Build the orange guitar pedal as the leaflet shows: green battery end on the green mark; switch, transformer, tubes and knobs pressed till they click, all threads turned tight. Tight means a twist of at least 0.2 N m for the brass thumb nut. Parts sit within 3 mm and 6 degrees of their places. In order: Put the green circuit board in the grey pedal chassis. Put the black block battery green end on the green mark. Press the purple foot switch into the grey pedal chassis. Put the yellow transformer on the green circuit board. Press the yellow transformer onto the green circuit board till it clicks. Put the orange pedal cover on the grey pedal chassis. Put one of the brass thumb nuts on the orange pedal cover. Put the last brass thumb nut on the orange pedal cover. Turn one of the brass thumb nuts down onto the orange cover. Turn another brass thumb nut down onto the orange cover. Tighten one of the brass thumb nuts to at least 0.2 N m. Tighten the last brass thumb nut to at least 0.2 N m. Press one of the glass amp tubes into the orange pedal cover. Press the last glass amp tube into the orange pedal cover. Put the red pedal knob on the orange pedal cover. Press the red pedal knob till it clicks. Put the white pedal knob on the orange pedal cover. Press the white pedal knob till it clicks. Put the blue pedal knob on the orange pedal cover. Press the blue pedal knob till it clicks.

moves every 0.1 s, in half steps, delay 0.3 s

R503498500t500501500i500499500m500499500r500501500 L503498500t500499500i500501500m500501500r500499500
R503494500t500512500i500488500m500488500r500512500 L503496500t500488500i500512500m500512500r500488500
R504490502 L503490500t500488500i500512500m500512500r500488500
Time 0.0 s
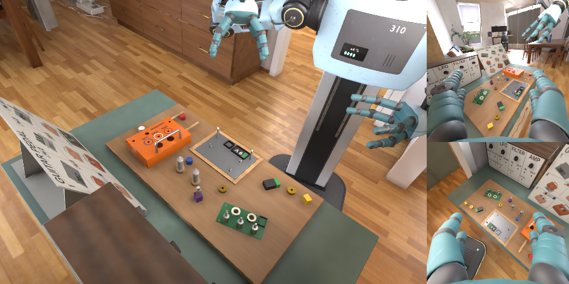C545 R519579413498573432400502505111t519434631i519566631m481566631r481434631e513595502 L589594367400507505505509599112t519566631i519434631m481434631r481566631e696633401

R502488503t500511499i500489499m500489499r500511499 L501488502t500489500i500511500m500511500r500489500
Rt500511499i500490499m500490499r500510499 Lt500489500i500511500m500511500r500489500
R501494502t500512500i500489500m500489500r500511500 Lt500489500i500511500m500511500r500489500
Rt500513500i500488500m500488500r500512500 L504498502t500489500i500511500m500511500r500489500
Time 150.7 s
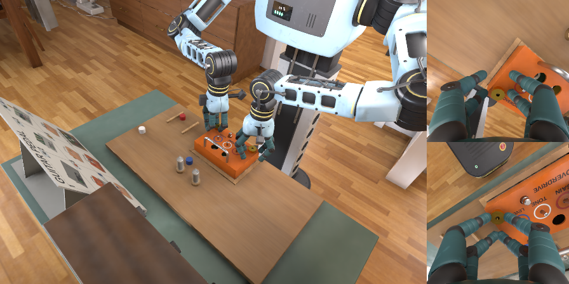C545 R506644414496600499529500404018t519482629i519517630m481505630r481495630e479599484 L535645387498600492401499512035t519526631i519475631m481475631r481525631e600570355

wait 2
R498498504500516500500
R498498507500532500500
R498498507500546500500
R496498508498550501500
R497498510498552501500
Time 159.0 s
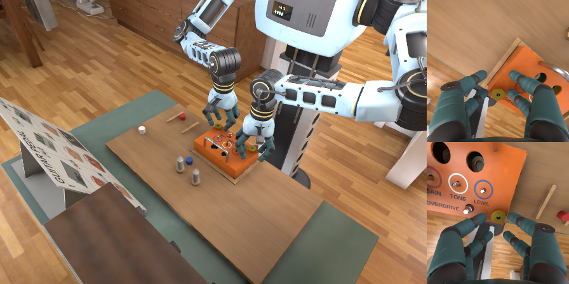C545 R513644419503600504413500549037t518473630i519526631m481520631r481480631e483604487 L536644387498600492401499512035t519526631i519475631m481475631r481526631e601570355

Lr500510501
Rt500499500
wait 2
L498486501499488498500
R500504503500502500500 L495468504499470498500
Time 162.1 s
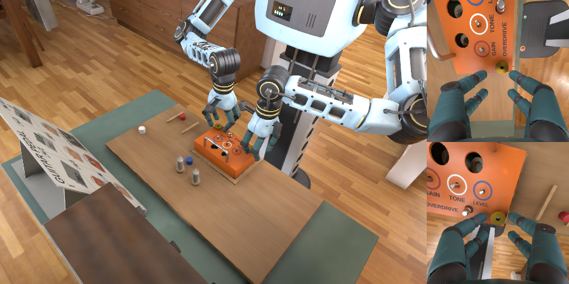C545 R513645419502600502413501550034t518475631i519526631m481526631r481474631e483604488 L539640386501600499565500576035t519526631i519474631m481475631r481526631e610587361

L498510527500378497500
L496516521500406497500
L498522514499436498500
Rt500497500 L499518508500464500500
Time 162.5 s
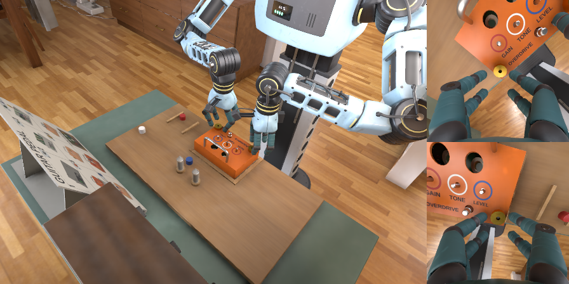C545 R513645419502600502413501550034t518475632i519526631m481526631r481474631e483604488 L540640391503600500500500600035t519526631i519474631m481475631r481526631e610593365

hold
hold
R501506502 L501500502500498500500
hold
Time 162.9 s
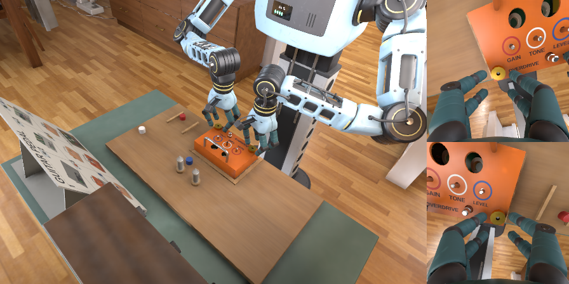C545 R513645419502600502413501550034t518475632i519526631m481526631r481474631e483604488 L540643394504600502450500586035t519526631i519474631m481475631r481526631e610597369

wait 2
L500502500t500499500r500499500
Lt500495500i500505500m500506500r500494500
hold
L501502502t500495500i500505500m500506500r500494500
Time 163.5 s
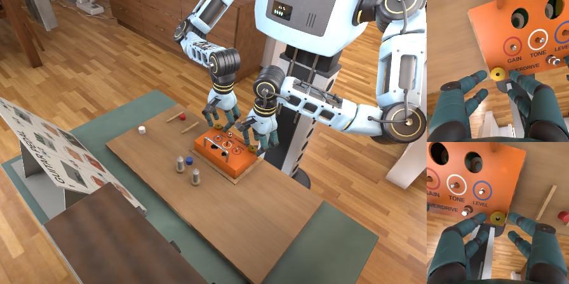C545 R513645419502600502413501550035t518474631i519526631m481526631r481474631e483604487 L540644394504600502447500585035t519526631i519474631m481475631r481526631e610598369

Lt500495500i500505500m500506500r500494500
Lt500495500i500505500m500506500r500494500
Lt500497500i500505500m500506500r500494500
Lt500501500i500500499m500506500r500494500
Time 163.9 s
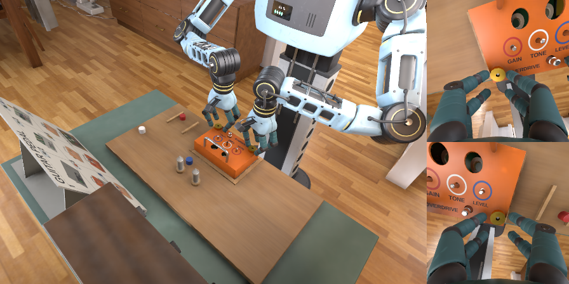C545 R513645419502600502413501550035t518474631i519526631m481526631r481474631e483604487 L540644394504600502447500585025t519520631i519479631m481481631r481520631e610598369

Rt501497501 Lm500506500r500494500
Lm500506500r500494500
Lm500506500r500494500
Lm500506500r500494500
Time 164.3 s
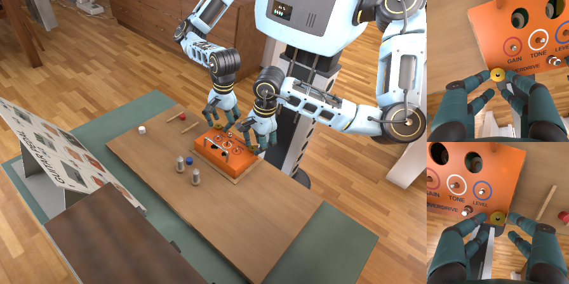C545 R513645419502600502413501550035t518474631i519526631m481526631r481474631e483604487 L540644394504600502447500585022t519519632i519481632m481487631r481513631e610598369

Lt500491497i500512496m500512494r500488494
Rt500497501 Lt500482492i500526489m500523485r500477485
Lt500476488i500534481m500532476r500469476
Lm500530477
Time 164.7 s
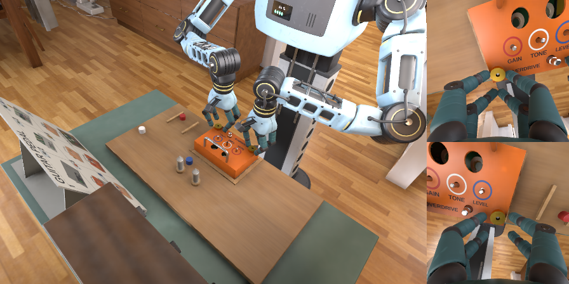C545 R513645419502600502413501550035t519474631i519526631m481526631r481474631e483604487 L540644394504600502447500585023t519519631i519480631m481493632r481507632e610598369

Li500533482m500530478r500470478
Lt500478490
hold
hold
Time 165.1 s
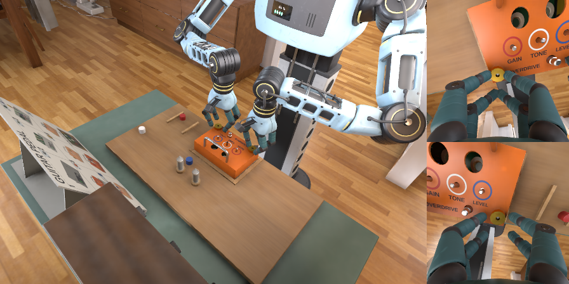C545 R513645419502600502413501550035t519474631i519526631m481526631r481474631e483604487 L540644394504600502448500585017t519516630i519483630m481495630r481505630e610598369

hold
hold
L502498499
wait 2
L502498496500516500500
L503498495500532500500
L504498492500544500500
L504498492500550500500
L504498492500552500500
L501498492500554500500
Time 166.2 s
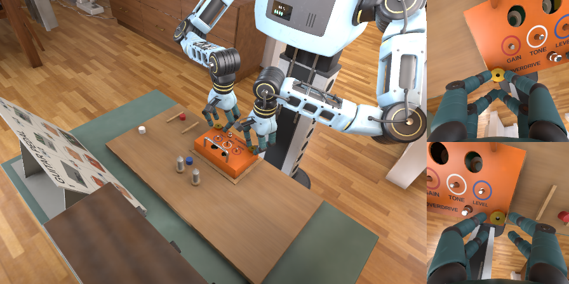C545 R513645419502600502413501550035t519474631i519526631m481526631r481474631e483604487 L540644394504600502456500590017t519516630i519483630m481495630r481505630e610597369

L501498492500554503500
Rt499497501 L501498492501552502500
L501498492500552500500
L499498493500550500500e496482485
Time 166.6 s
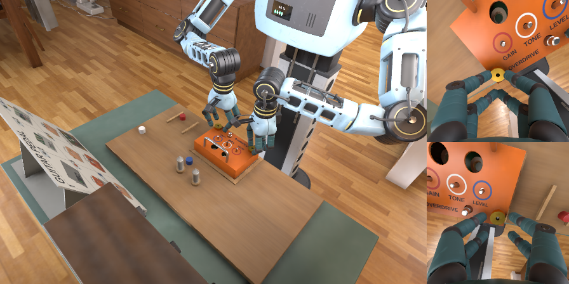C545 R513645419502600502413501550035t519474631i519526631m481526631r481474631e483604487 L541644392505600501484500599017t519516630i519483630m481495630r481505630e610595367

L499498496500536500500
hold
Rt500497502
Rt501497502
